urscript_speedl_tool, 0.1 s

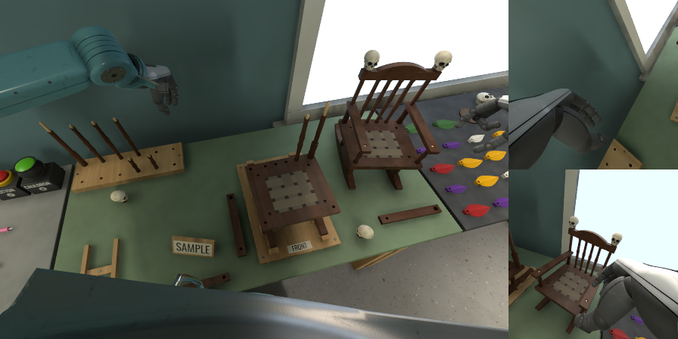R 497 412 364, -42 90 -4, -7 1 100, 39, tips 15 9 124, 15 84 125, 6 44 75. L -218 416 469, 1 100 1, -12 1 -99, 22, tips 15 -28 124, 24 -65 126, 6 -65 125. Base. Camera 1460, 0 84 55, 100 0 0

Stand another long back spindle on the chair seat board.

speedl(in_tool([0.000, 0.000, 0.000, 0.00, 0.00, 0.00]), a=5) # right
rq_move(150) # right
set_thumb([0.000, 0.000, 0.000]) # right
set_index([0.000, 0.000, 0.000]) # right
set_middle([0.000, 0.000, 0.000]) # right
speedl(in_tool([-0.236, -0.017, 0.042, -0.05, 0.01, -0.09]), a=5) # left
rq_move(198) # left
set_thumb([0.000, 0.000, 0.000]) # left
set_index([0.000, 0.000, 0.000]) # left
set_middle([0.000, 0.000, 0.000]) # left
set_base([0.000, 0.000, 0.00])
